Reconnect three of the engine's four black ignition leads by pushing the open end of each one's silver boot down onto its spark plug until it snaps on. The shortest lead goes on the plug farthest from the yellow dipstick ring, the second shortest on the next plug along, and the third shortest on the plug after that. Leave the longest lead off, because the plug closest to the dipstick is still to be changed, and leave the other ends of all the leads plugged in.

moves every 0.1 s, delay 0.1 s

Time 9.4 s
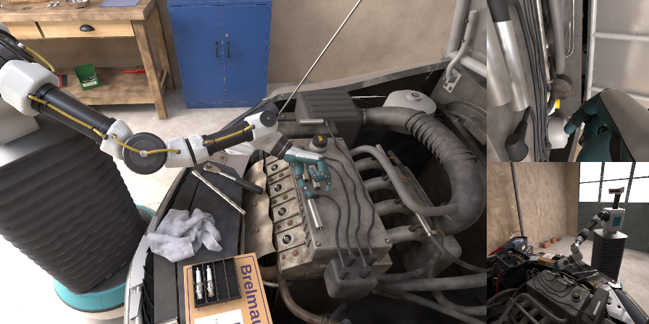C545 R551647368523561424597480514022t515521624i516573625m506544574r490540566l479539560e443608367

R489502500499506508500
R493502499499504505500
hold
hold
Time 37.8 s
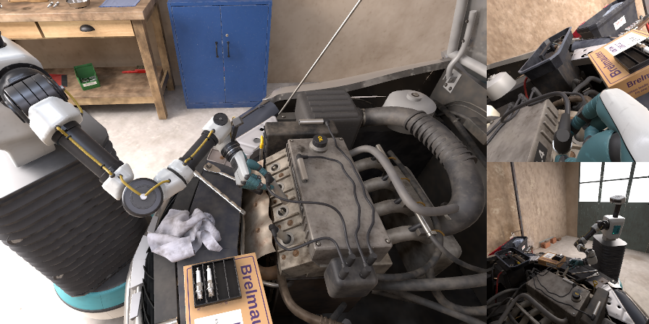C545 R520655379591535476473503404006t512532623i516562625m507545562r490543556l478542551e434638354

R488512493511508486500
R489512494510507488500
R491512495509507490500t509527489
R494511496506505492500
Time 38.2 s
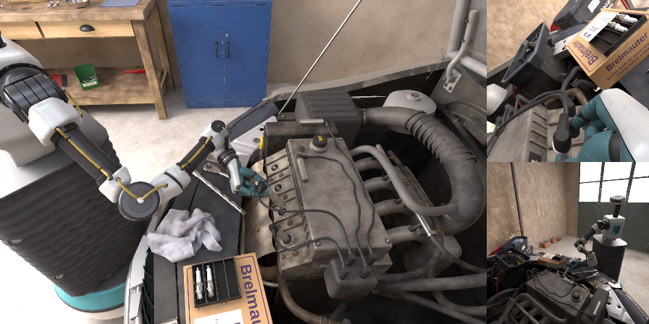C545 R516660376593522470466522409006t512532623i516562625m507545563r490543556l478542551e431640353

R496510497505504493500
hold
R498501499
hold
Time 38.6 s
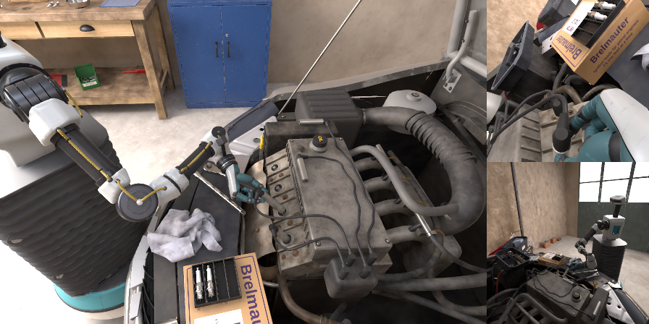C545 R515663375593516467464529411006t513532623i516562625m507545563r490543556l478542551e430642354

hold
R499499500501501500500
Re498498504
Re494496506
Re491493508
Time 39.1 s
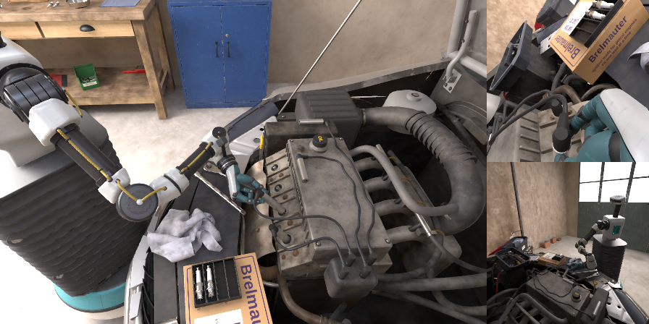C545 R515664375593516467463530412006t513532623i516562625m507545563r490543556l478542551e429641355

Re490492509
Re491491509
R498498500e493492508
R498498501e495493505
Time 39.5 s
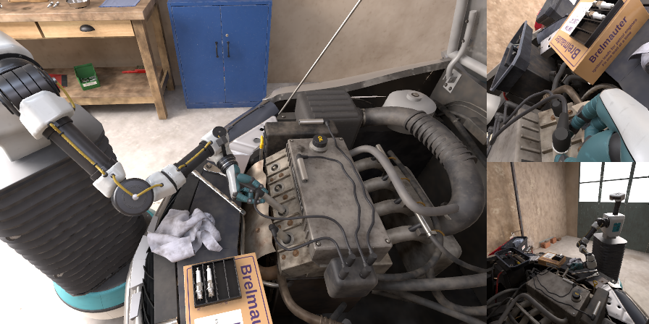C545 R515663375593516467463530412006t513532623i516562625m507545563r490543556l478542551e426638359

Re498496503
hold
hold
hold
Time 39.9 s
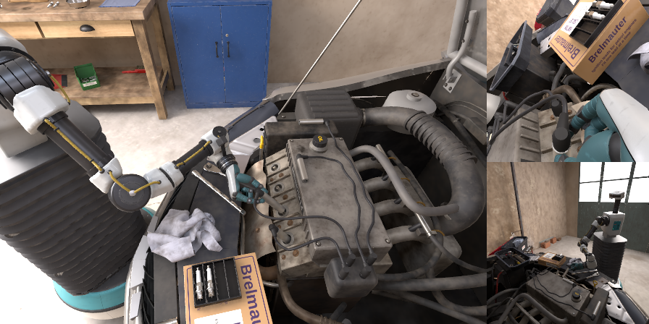C545 R515663375593516467463530412006t513532624i516562625m507545563r490543556l478542551e425637360

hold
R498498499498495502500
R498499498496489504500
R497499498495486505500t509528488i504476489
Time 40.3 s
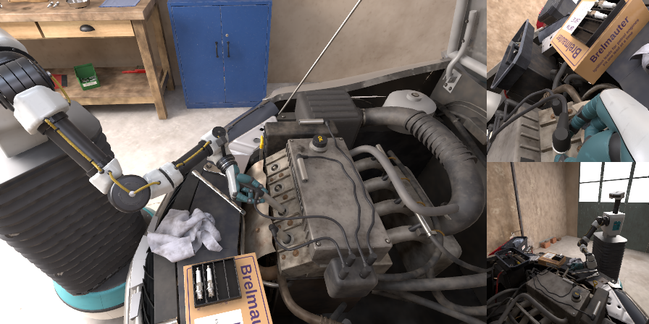C545 R515664375594518472468526409006t513532624i516562625m507545563r490543556l478542551e424637356

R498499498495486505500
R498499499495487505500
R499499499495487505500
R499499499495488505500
